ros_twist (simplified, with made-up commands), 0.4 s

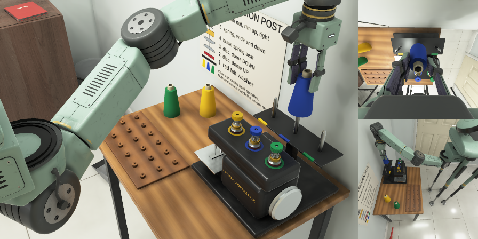R 831 -21 277, 0 0 -100, -2 -100 0, 40. Base. Camera 220 -506 715, 40 70 -59, 85 -52 -3

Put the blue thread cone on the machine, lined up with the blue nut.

twist: {linear: {x: 0.000, y: 0.001, z: -0.076}, angular: {x: 0.00, y: 0.00, z: 0.00}}
gripper: {position: 0.032}
cmd_vel: {linear: {x: 0.000, y: 0.000}, angular: {z: 0.000}}
